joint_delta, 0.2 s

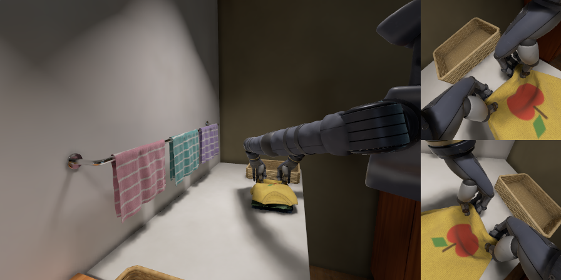R joints 86 30 -113 95 55 -56 103, 564 -88 63, -15 26 -95, 93 -29 -22, 3, tips 16 42 122, 20 62 126, 3 60 125, -13 55 122, -27 56 109. L joints 74 -4 -81 25 94 -66 -36, 641 -16 62, -25 17 -95, -43 86 26, 2, tips 20 -43 122, 22 -61 125, 4 -59 125, -13 -54 121, -28 -56 109. Torso joints 705. Base. Camera -143 765 492, 84 -51 -18, -52 -85 -3

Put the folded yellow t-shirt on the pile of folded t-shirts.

R499504499497501503494497t502523488i500481493m501492497r500499500l500501500 L501483504470502499486498t499477489i498518493m501507497r500500500l500500500 B500500500
